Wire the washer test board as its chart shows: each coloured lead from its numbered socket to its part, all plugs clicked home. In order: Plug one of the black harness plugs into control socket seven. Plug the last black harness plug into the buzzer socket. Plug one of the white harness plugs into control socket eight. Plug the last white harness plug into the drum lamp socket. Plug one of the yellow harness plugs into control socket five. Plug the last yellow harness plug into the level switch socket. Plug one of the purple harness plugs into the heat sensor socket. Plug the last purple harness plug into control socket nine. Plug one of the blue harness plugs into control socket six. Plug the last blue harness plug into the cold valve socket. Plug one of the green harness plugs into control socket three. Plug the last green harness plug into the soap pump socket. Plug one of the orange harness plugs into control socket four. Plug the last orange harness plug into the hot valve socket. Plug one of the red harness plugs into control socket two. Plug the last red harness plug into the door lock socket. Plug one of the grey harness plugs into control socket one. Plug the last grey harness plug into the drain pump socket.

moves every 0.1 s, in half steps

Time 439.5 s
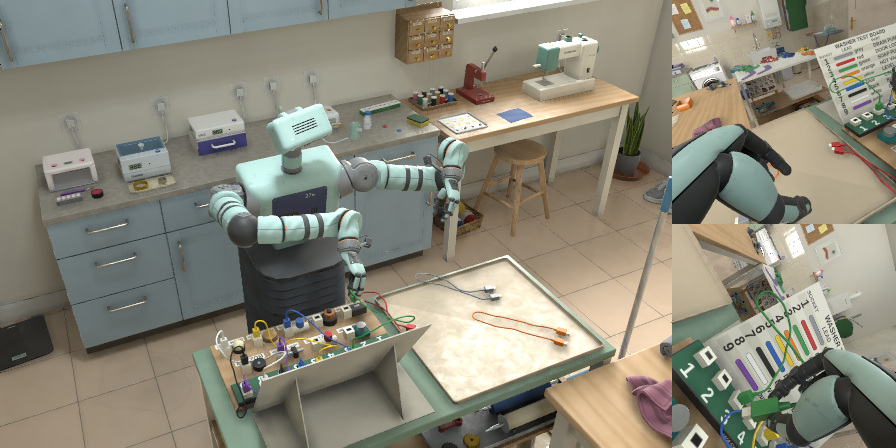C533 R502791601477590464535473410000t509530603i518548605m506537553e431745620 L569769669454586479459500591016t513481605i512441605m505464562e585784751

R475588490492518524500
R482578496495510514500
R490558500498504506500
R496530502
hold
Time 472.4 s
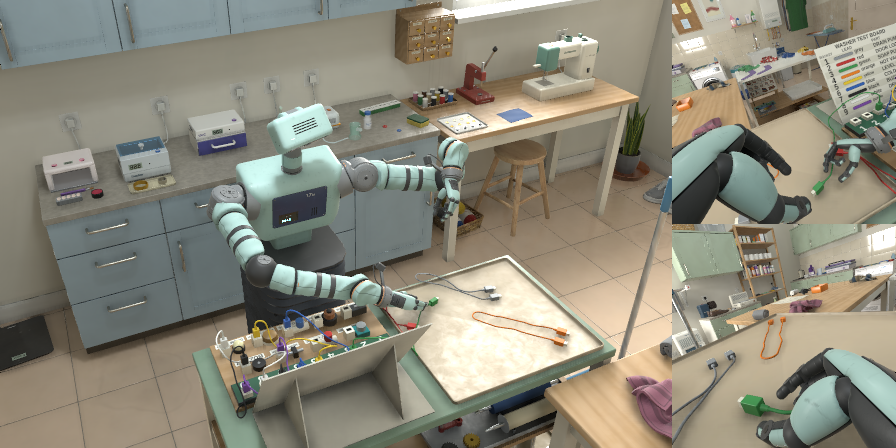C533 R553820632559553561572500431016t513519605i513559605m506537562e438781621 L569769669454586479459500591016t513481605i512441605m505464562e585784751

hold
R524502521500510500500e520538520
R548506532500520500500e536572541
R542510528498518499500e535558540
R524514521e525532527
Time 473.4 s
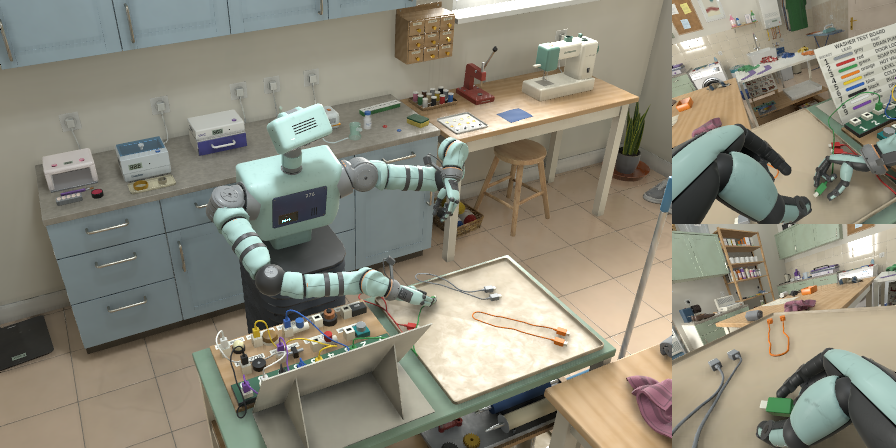C533 R561823640565553554565499424016t513519605i513559605m506537562e443795628 L569769669454586479459500591016t513481605i512441605m505464562e585784751

R491490511
R490490510
R488488509
R487480500e494498495
R483476489e489492489
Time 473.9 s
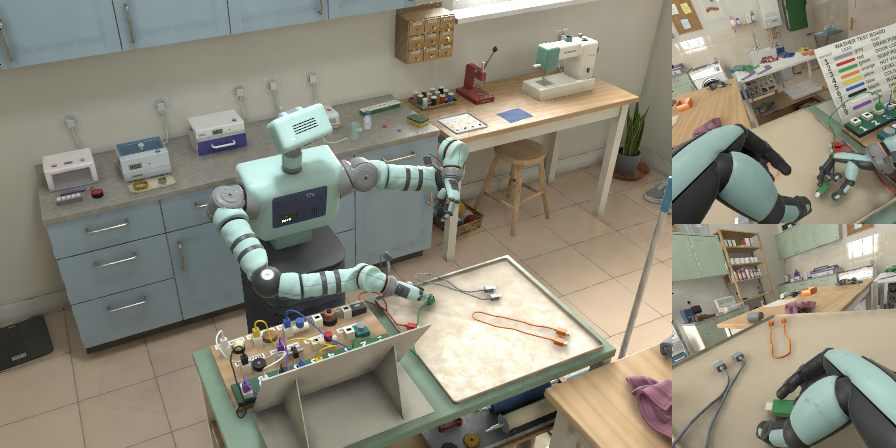C533 R558820641565553554565499424016t513519605i513559605m506537562e441796628 L569769669454586479459500591016t513481605i512441605m505464562e585784751

R467490474e474492482
R456508466e462498478
R468510475e475498486
Re494498495
hold
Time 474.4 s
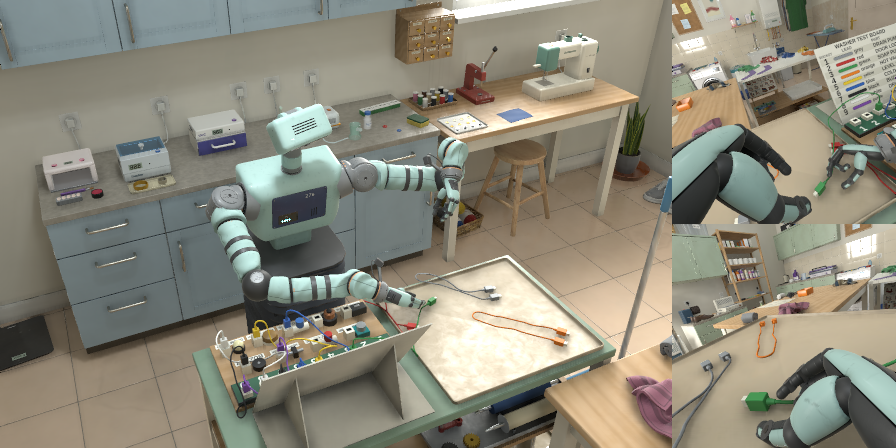C533 R552821635565553555565500424016t513519605i513559605m506537562e434796624 L569769669454586479459500591016t513481605i512441605m505464562e585784751

hold
hold
hold
R496496499
hold
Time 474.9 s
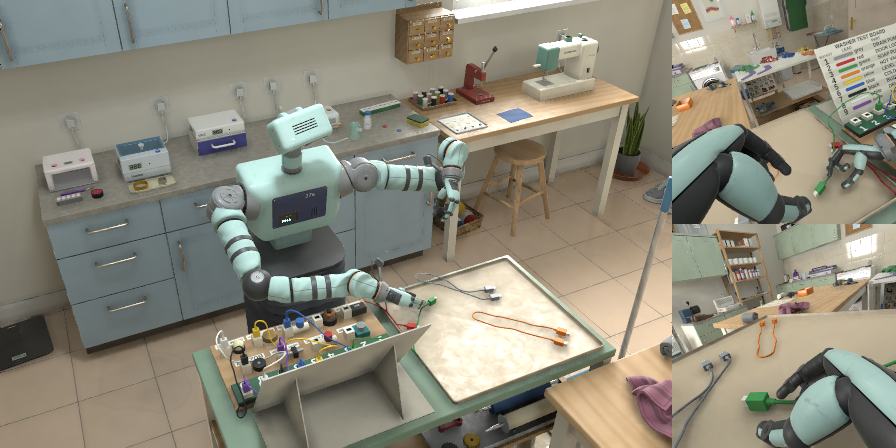C533 R552821635565553555565500424016t513519605i513559605m506537562e434796624 L569769669454586479459500591016t513481605i512441605m505464562e585784751

R497498500
R497498500
hold
hold
R510502500500492500500t500502500
R525508497499486502500t500506499i500496500m500500499
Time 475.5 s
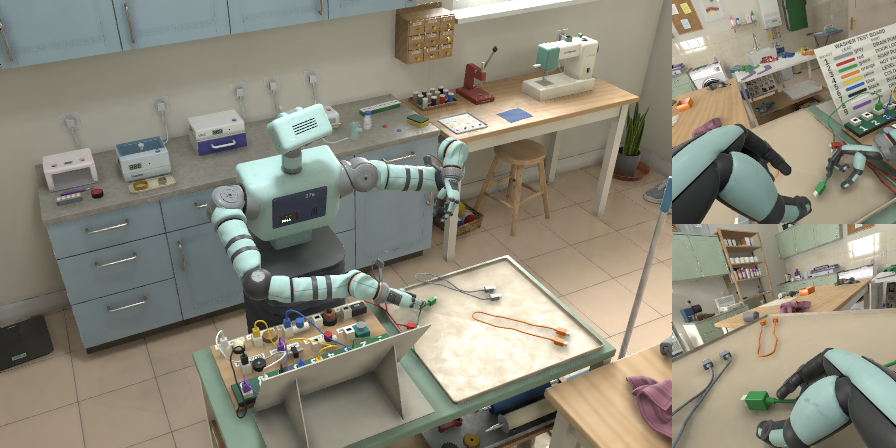C533 R553822635563553556567500425016t513520605i513559605m506537562e436793623 L569769669454586479459500591016t513481605i512441605m505464562e585784751

R531508493498486503500t500502500i500499500m499500500e553434506
R529504492496488502500t500503500i500498500e551456517
R521504499497492500500t500499500m500500501e534488519
R511504511e521508516
R505506514e511512511
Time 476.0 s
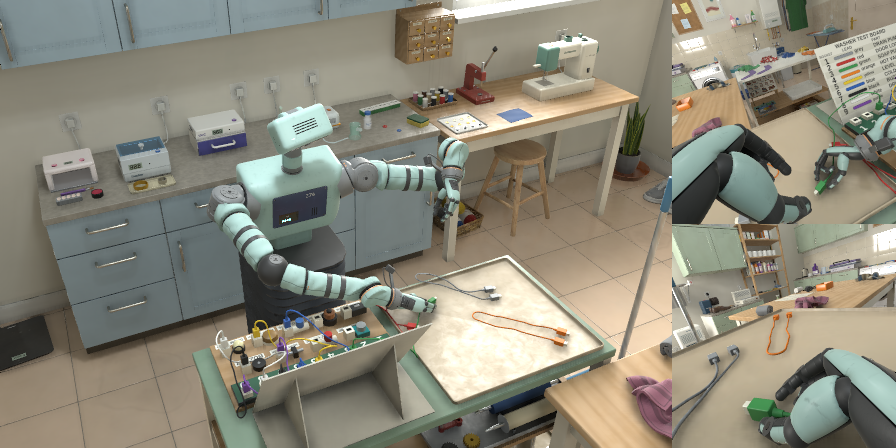C533 R560825634557555561574500432011t513523604i513557605m505537562e446785626 L569769669454586479459500591016t513481605i512441605m505464562e585784751

R501502508e508508509
R499500507e506506505
Re503504502
hold
Rt500503500i500498500
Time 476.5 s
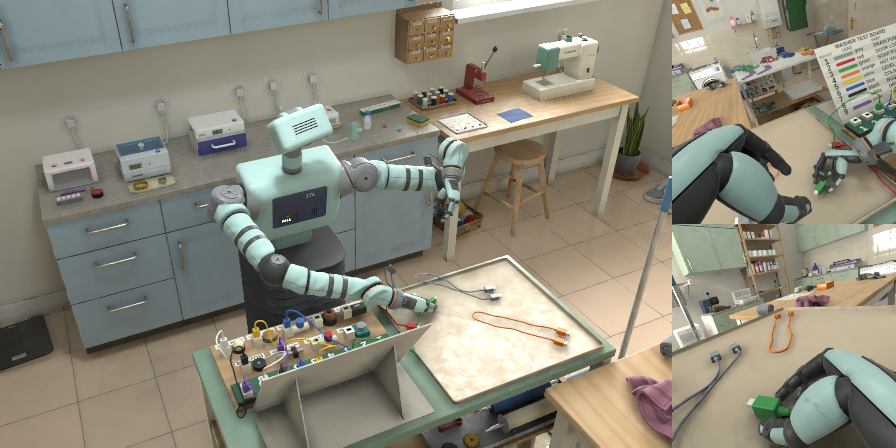C533 R561826635557555561574500432012t513522604i513557605m505537563e447785627 L569769669454586479459500591016t513481605i512441605m505464562e585784751

Rt500505500i500496500
Ri500496500
Rt500504500i500496500
Rt500504500i500496500
Rt500504500i500496500
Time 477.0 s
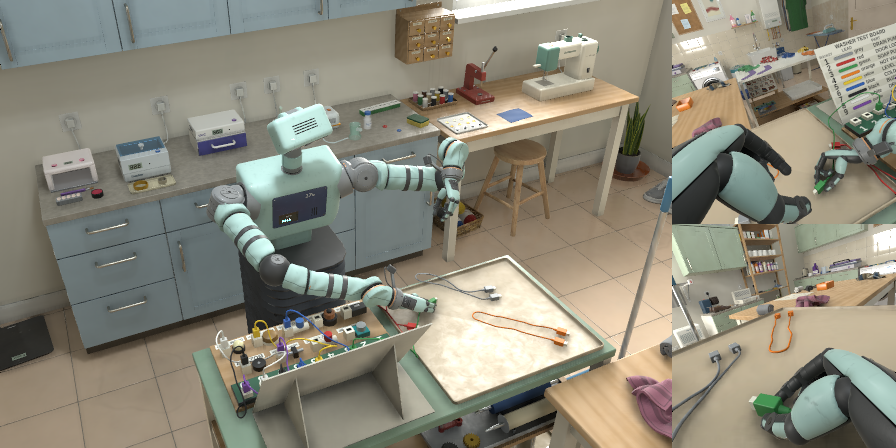C533 R561826635557555561574500432005t513527605i513552605m505537563e447785627 L569769669454586479459500591016t513481605i512441605m505464562e585784751

Rt500502499i500498499
Rt500507498i501492498m500500498
Rt501512496i502488496m500500497
Rt501513496i502487496
Rm500500497
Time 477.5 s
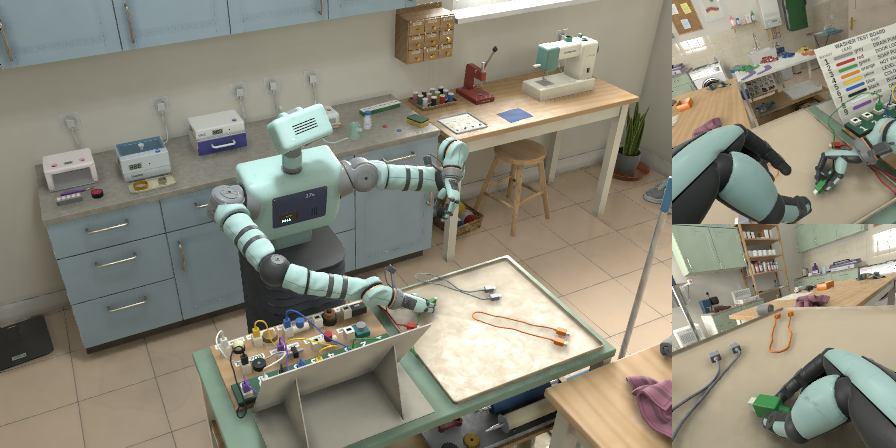C533 R561826635557555561574500432003t513528604i513550605m505537560e447785627 L569769669454586479459500591016t513481605i512441605m505464562e585784751

R496492502
R496484502m500500497
R495474504
R496468505
R496464505m500500498
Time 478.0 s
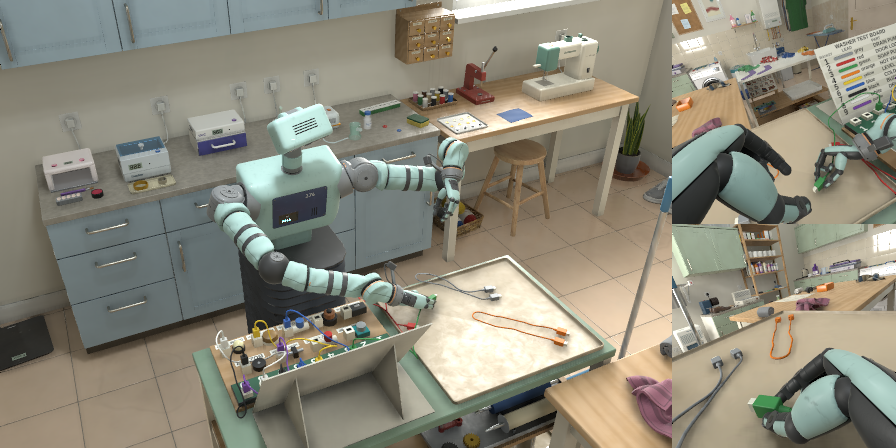C533 R561821635557555561573500432003t512528604i513550605m505537557e447782626 L569769669454586479459500591016t513481605i512441605m505464562e585784751

R495468504
R496478502
Rm500500498
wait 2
Rm500501498
hold
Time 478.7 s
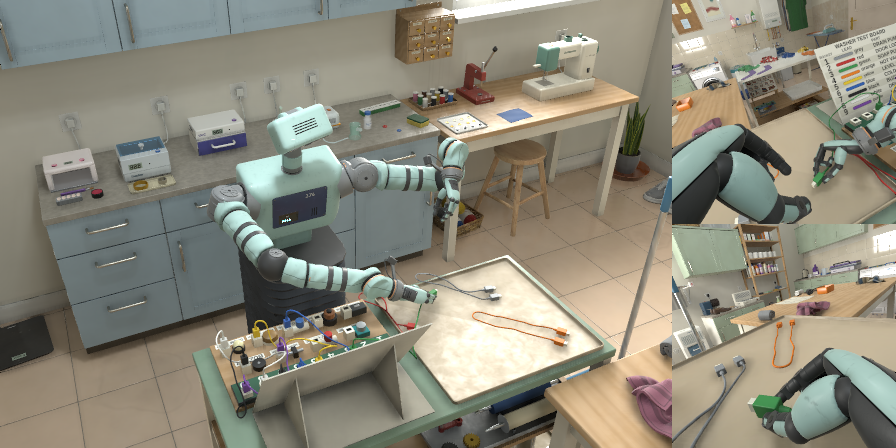C533 R561818635557555561573500432003t512528604i513550605m506537553e447779625 L569769669454586479459500591016t513481605i512441605m505464562e585784751

R495496506
hold
hold
hold
Rt501507498i501494498
Rt500501500i500499500
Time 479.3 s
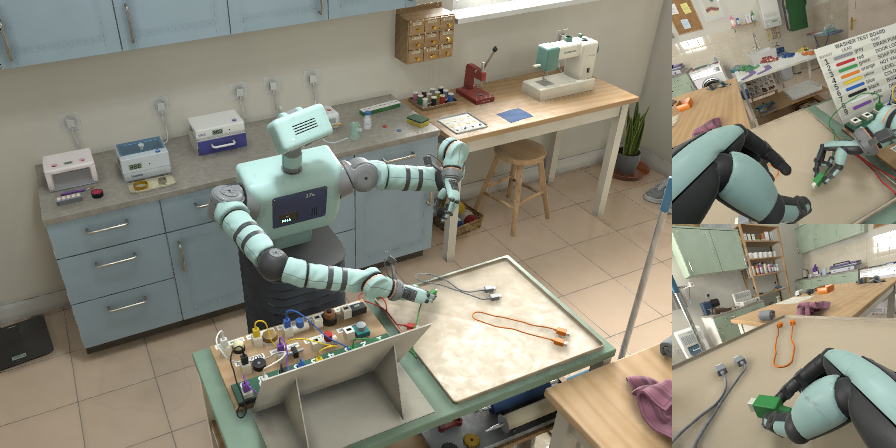C533 R561818635557555561573500432003t512528604i513550605m506538552e447779625 L569769669454586479459500591016t513481605i512441605m505464562e585784751

Rt500499500i500501500
Rt500498500i500501500
Rt500498500i500502500
Rt500497500i500503500
Rt501493500i500507500m500499504
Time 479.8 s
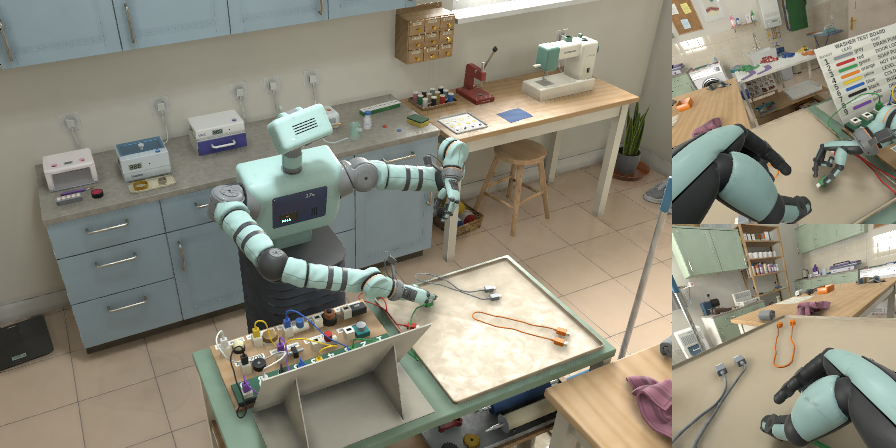C533 R561818635557555561573500432009t512524605i513554606m506538552e447779625 L569769669454586479459500591016t513481605i512441605m505464562e585784751

Rt501494500m500500504
Rm500498506
Rm500499506
hold
Rm500500503
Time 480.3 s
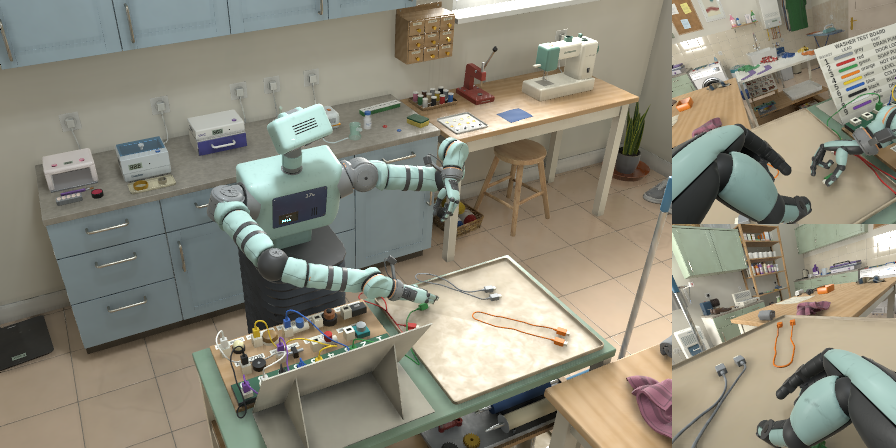C533 R561818635557555561573500432016t513519605i513559606m506536561e447779625 L569769669454586479459500591016t513481605i512441605m505464562e585784751

hold
hold
R487488497
R475474483497502500500
R462452471496504502500
R450432466492504507500
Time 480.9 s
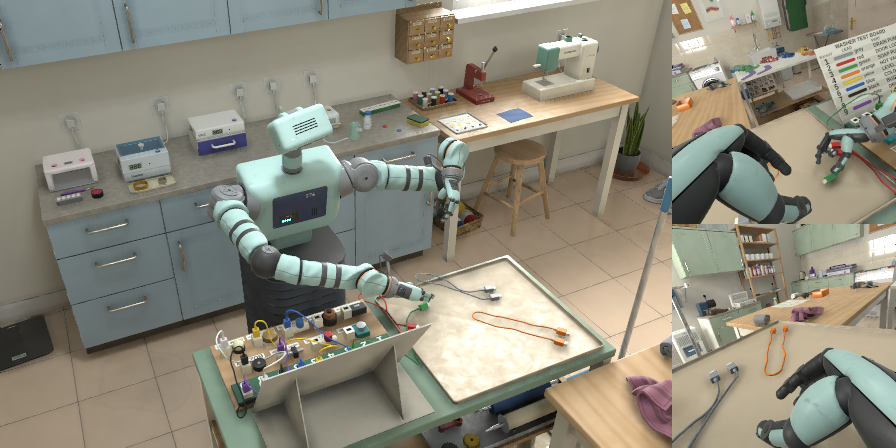C533 R557812631557556559572499431016t513519605i513559606m506536562e442774622 L569769669454586479459500591016t513481605i512441605m505464562e585784751

R446414468486508512500t500505500i500494500
R448400475481512515500
R448398479476514522500t500505500i500493500
R442406480471518528500t500505500i501493500
R438424479467520530500t500504500i501493500
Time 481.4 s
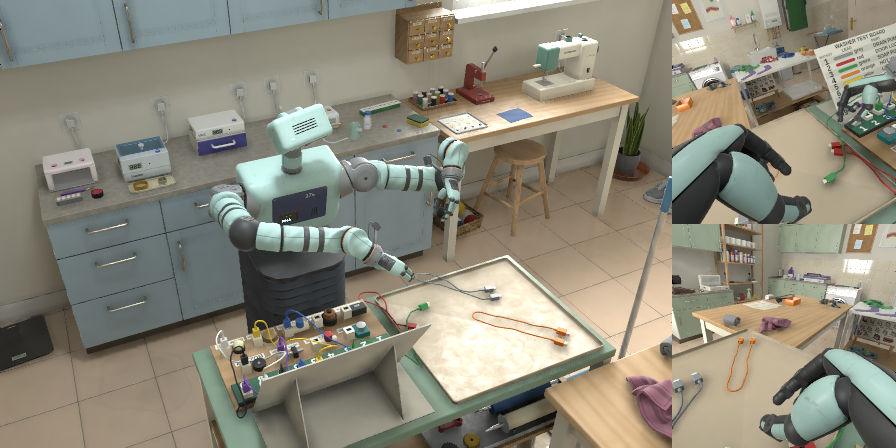C533 R541787622551578535562495422005t513526605i513550606m506536562e431748619 L569769669454586479459500591016t513481605i512441605m505464562e585785751

R433446476465520531500t500505500i501493500
R429464470466520534500t500505500i501493499
R428478469467518535500t499505500i500494499
R427488471469518537500t500505500e493442528
R427498471469518537500t500505500
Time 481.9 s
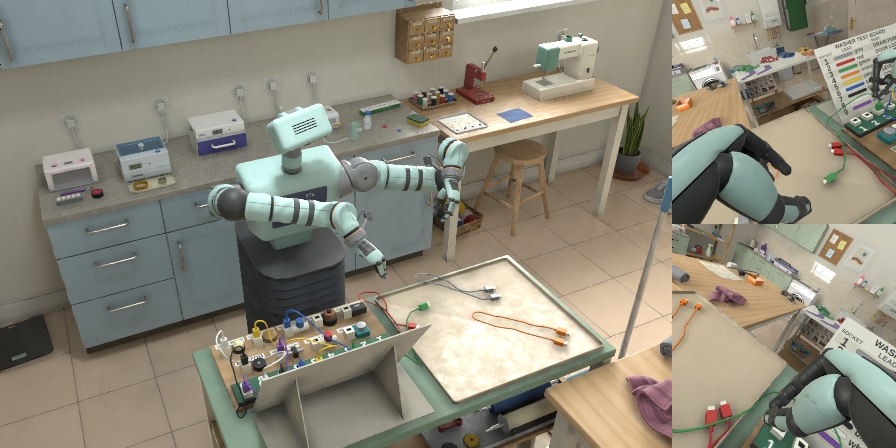C533 R522781612528596501550486415000t513532605i514543605m506536562e424728625 L569769669454586479459500591016t513481605i512441605m505464562e585784751

R429506470468518538500t500503499
R429516470469518539500t500506498i501493498
R429532470472516539500i501494498m500500498
R434554471474516540500
R446574475479514534500t501504499m500500497
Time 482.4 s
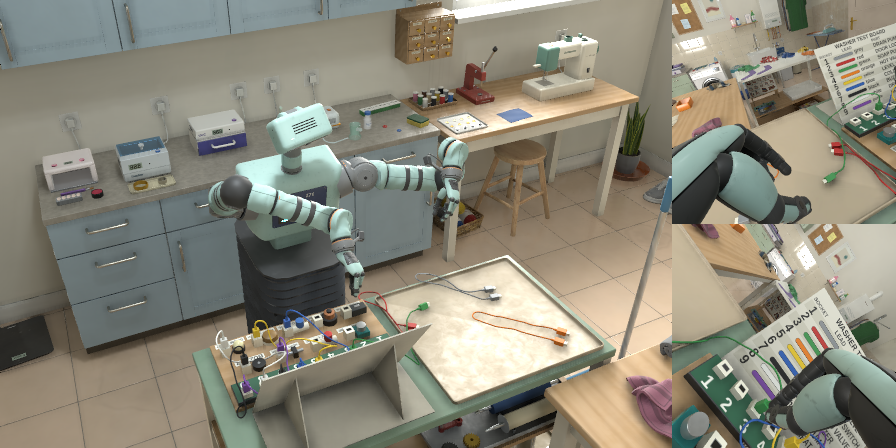C533 R503791603492596473543479412000t512534605i514542605m506536560e426722629 L569769669454586479459500591016t513481605i512441605m505464562e585784751

R461586482485510526500
R475580490491506515500m500500498
R487564497495502506500
R493540499498500503500i501496498
R496516502
